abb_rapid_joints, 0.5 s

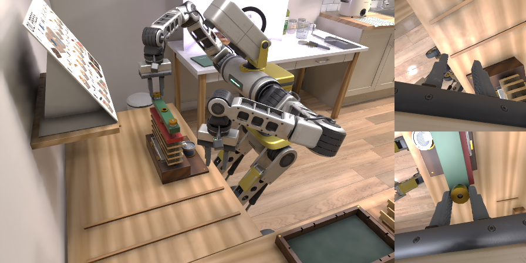R joints 142 3 -128 75 -31 83 139, 441 -17 1056, 0 -1 -100, 100 -1 0, 29. L joints 132 75 -112 112 -73 103 -92, 359 350 974, 0 0 -100, 77 -64 0, 41. Torso joints 301. Base. Camera 673 941 1539, -32 -76 -56, -93 38 2
T_ROB_R: MoveAbsJ [142.3,3.2,-128.3,74.6,-30.9,83.3,138.8], vmax, fine, tool0;
T_ROB_R: g_MoveTo 28.8;
T_ROB_L: MoveAbsJ [131.6,74.9,-112.1,112.4,-73.2,103.2,-92.3], vmax, fine, tool0;
T_ROB_L: g_MoveTo 40.7;
Set_torso [300.6];
Set_base [0.0,0.0,0.0];

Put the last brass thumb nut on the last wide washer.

T_ROB_R: MoveAbsJ [141.8,3.3,-127.6,74.2,-31.4,83.8,138.4], vmax, fine, tool0;
T_ROB_R: g_MoveTo 39.8;
